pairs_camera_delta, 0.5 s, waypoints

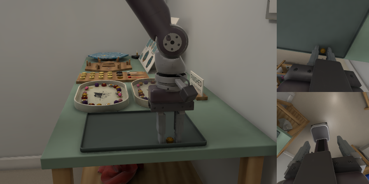R -294 -1 256, 0 96 28, -45 26 -86, 94. L 73 106 647, 1 96 28, 99 -4 10, 29. Base. Camera 304, -1 -96 -28

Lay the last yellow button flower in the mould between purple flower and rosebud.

R: position x=+0 y=+0 z=+0 rotation rx=+0.0 ry=+0.0 rz=-0.1 | L: position x=+0 y=+0 z=+0 rotation rx=+0.0 ry=+0.1 rz=-0.2 grip=-10
